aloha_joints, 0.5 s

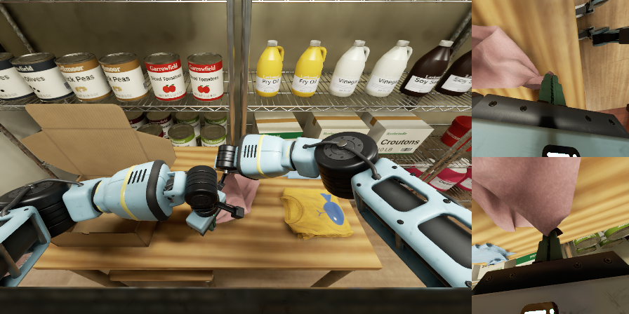R joints 92 -4 -118 58 -118 54 -88, 606 17 881, 54 -3 -84, 16 98 7, 2. L joints 73 27 -85 113 63 -92 -35, 356 75 909, 5 0 -100, -87 50 -4, 2. Torso joints 510. Base. Head 0 44. Camera 105 0 1439, 72 0 -69, 0 -100 0
[1.277, 0.478, -1.488, 1.977, 1.100, -1.600, -0.618, 0.02, 1.603, -0.066, -2.065, 1.009, -2.067, 0.938, -1.535, 0.02, 0.510, 0.000, 0.000, 0.000, 0.001, 0.768]

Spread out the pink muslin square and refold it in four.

[1.325, 0.518, -1.420, 2.060, 1.140, -1.663, -0.506, 0.05, 1.723, 0.106, -1.988, 1.298, -2.024, 1.048, -1.302, 0.05, 0.510, 0.000, 0.000, 0.000, 0.001, 0.767]
